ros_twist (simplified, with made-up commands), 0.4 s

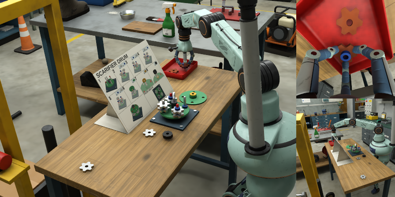R 508 -450 36, 0 1 -100, 48 -88 -1, 35, tips 0 -25 146, 22 13 145, -22 12 146. Base. Camera -364 1314 975, 47 -73 -50, -86 -51 -7

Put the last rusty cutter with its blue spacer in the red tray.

twist: {linear: {x: 0.000, y: 0.000, z: -0.044}, angular: {x: 0.00, y: 0.00, z: 0.00}}
gripper: {position: 0.020}
thumb: {thumb_x: 0.000, thumb_y: 0.000, thumb_z: 0.000}
index: {index_x: 0.000, index_y: 0.000, index_z: 0.000}
middle: {middle_x: 0.000, middle_y: 0.000, middle_z: 0.000}
cmd_vel: {linear: {x: 0.000, y: 0.000}, angular: {z: 0.000}}
